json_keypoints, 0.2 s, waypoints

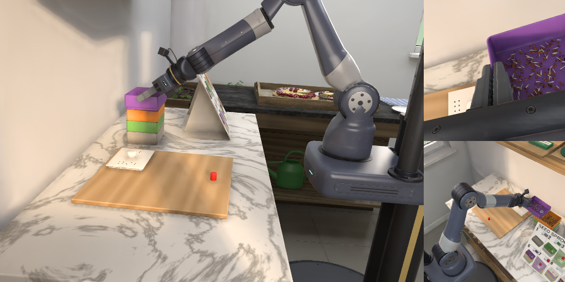R 710 -35 188, 81 -2 -59, -3 -100 -1, 3. Base. Camera 441 1132 466, 3 -95 -33, -100 -5 7
{"arm": {"points": [613.2, -32.9, 259.0, 710.6, -23.7, 188.5, 710.0, -46.2, 188.4]}, "base": [0.0, 0.0, 0.000]}

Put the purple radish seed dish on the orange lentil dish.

{"arm": {"points": [611.0, -78.3, 258.3, 708.9, -71.8, 188.4, 708.2, -91.8, 188.5]}, "base": [0.0, 0.1, 0.000]}
